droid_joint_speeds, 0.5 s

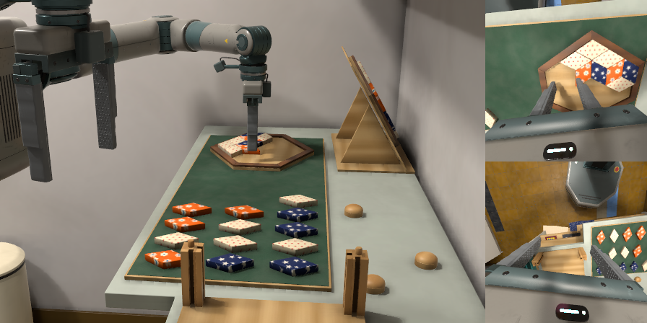R joints 120 46 -92 118 -62 98 -107, 475 -216 263, 0 0 -100, 0 100 0, 128. L joints 102 88 -100 115 -89 92 -133, 434 544 59, 0 0 -100, -33 94 0, 52. Torso joints 588. Base. Camera 940 -812 500, -35 88 -32, 93 37 0

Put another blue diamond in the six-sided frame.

[0.00, 0.00, 0.01, 0.00, 0.00, 0.00, 0.01, 0.00, 0.06, -0.52, -0.15, -0.04, 0.06, -0.17, 0.74, 0.60, 0.001, 0.000, 0.000, 0.000]
